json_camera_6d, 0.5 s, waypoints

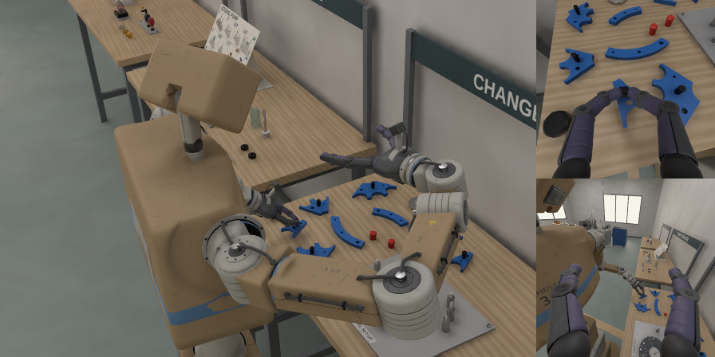R 174 -70 1411, -59 -34 73, 80 -40 45, 126, tips 0 -74 146, 0 74 147. L 80 126 2163, 79 39 48, 25 51 -82, 7, tips 0 11 145, 0 -12 146. Base. Camera 1365, -7 -83 -55
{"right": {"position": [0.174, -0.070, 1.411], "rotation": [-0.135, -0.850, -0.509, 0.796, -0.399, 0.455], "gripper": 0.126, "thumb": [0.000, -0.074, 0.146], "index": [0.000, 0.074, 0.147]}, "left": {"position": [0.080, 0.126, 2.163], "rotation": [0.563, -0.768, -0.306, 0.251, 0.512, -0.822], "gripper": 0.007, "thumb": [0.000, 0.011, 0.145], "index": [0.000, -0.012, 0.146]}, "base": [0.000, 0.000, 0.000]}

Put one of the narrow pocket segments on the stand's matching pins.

{"right": {"position": [0.174, -0.070, 1.410], "rotation": [-0.136, -0.849, -0.510, 0.796, -0.400, 0.454], "gripper": 0.126, "thumb": [0.000, -0.074, 0.146], "index": [0.000, 0.074, 0.147]}, "left": {"position": [0.134, 0.153, 2.053], "rotation": [0.578, -0.736, -0.353, 0.165, 0.529, -0.832], "gripper": 0.000, "thumb": [0.000, -0.009, 0.135], "index": [0.000, 0.017, 0.130]}, "base": [0.000, 0.000, 0.000]}
